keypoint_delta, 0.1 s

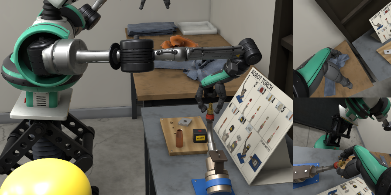R 190 525 1195, -1 100 0, -89 -1 46, 26, tips 15 26 124, 24 67 126, 6 67 125, -10 41 66, -21 39 60. L 28 314 1857, 0 100 0, -100 0 -9, 96, tips 15 12 123, 21 -106 124, 4 -106 125, -13 -107 122, -28 -104 102. Base. Camera 777, -1 38 93, 100 2 0

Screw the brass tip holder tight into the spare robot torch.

R500500501495500501505500496t500504500i500494499m500496500r500500500l500500500 L500500500 B500500500
